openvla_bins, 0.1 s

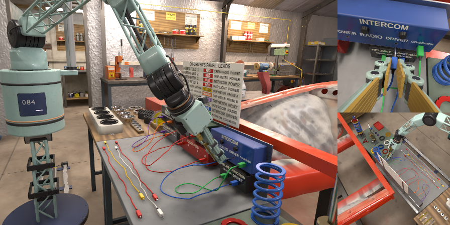R 174 153 843, 54 72 43, 42 21 -89, 13. Camera 483, 1 -97 -23

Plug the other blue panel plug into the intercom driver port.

128 128 128 128 128 128 0
